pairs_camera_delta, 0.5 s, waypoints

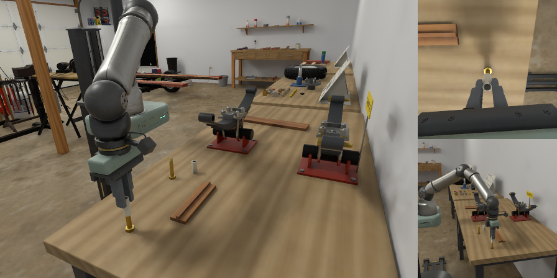R -187 134 573, 4 93 37, -37 36 -86, 16. Base. Camera 1216, -3 -93 -37

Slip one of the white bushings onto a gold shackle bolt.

position x=+1 y=+34 z=+13 rotation rx=-0.3 ry=-0.9 rz=-0.1 grip=-16 | base forward=+0 left=+1 turn_left=+0.0
